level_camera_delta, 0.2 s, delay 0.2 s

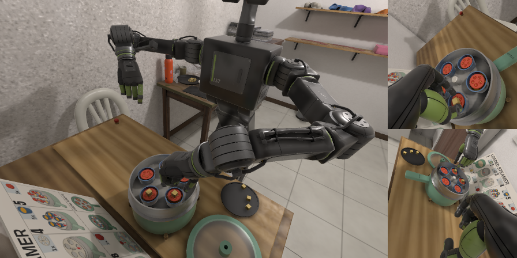R -180 312 582, 0 100 0, 40 0 -92, 27, tips 16 18 107, 16 76 108, 6 43 74, -10 40 66, -21 39 59. L -3 389 286, -1 100 -1, 82 0 -57, 8, tips 15 -30 125, 15 -63 125, 6 -44 74, -10 -40 66, -21 -39 59. Base. Camera 1378, 5 59 81, 100 -8 0

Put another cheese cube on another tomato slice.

R501499500500500500501t501500500i500500499m500500499r500500499l500500500 L586494525500493500501t500500499i500499500m500500500r500500500l500500500 B500500500
